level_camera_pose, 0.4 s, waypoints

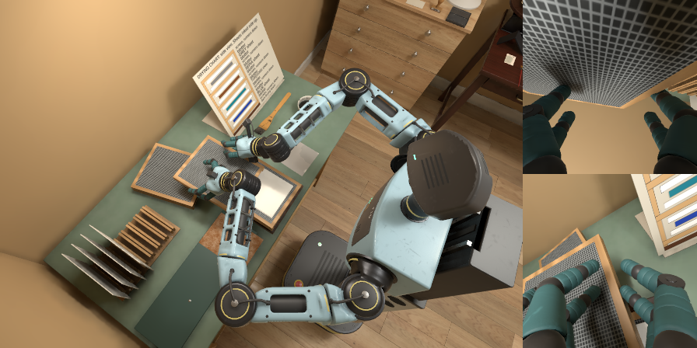R -75 890 561, -68 61 41, 70 39 60, 24, tips 18 -20 131, 19 20 131, -19 20 131, -19 -20 131. L -157 890 430, -64 67 38, -39 14 -91, 90, tips 19 53 131, 19 -53 131, -19 -53 131, -19 53 131. Base. Camera 1853, 3 89 45, 100 -4 0
R481722390432561541570539560024t500500500i500500500m500500500r500500500 L461723357436567538461514409090t500500500i500500500m500500500r500500500 B500500500

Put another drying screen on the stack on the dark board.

R481722390432561540570539559024m500488496r500501500 L461722358436567538461515409075t500492501 B497497497
